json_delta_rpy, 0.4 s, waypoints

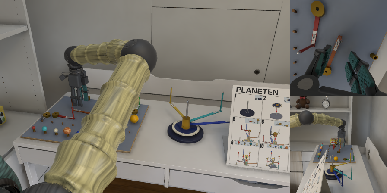R 884 21 69, 0 -1 -100, 98 -18 0, 47. Camera -195 -419 669, 88 10 -46, 11 -99 0

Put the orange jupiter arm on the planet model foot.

{"arm": {"position": {"x": -34.2, "y": -73.1, "z": -5.8}, "rotation": {"roll": 0.5, "pitch": -0.1, "yaw": -10.3}}}
